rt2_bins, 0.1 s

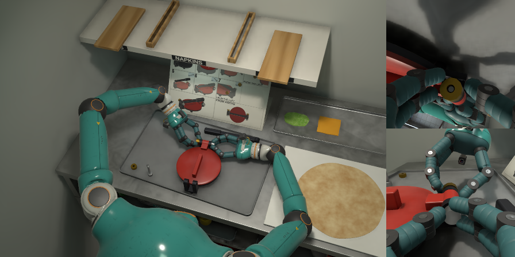R 541 89 45, -18 98 -10, 98 18 0, 6, tips 0 -13 145, 12 7 145, -12 13 146. L 527 169 43, -20 -76 -62, 96 -4 -26, 23, tips 0 23 145, 12 -13 145, -12 -21 146. Base. Camera -311 -379 1374, 52 34 -78, 47 -88 -7

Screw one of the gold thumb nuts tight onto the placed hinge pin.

0 128 128 128 128 128 128 255 128 128 128 128 128 128 128 128 128 127 128 128 124 138 127 226 128 130 127 128 130 127 128 126 127 128 128 128
